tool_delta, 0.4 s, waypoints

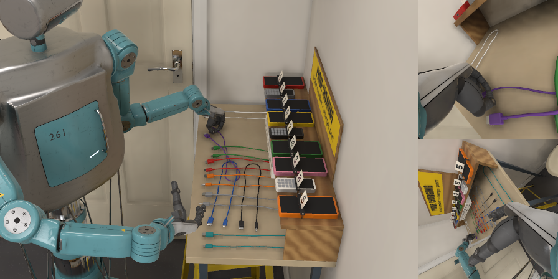R -51 871 1012, 8 -21 98, 58 80 12, 96, tips 15 -12 123, 21 106 124, 4 106 125. L 35 1076 1641, 6 100 -4, -60 0 -80, 0, tips 18 -38 106, 19 -53 108, 7 -44 69. Base. Camera 1072, 0 56 83, 100 0 0

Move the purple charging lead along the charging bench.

R500500500t500500500 L500500500500500500507t500507501i499491500m500500503 B500500500
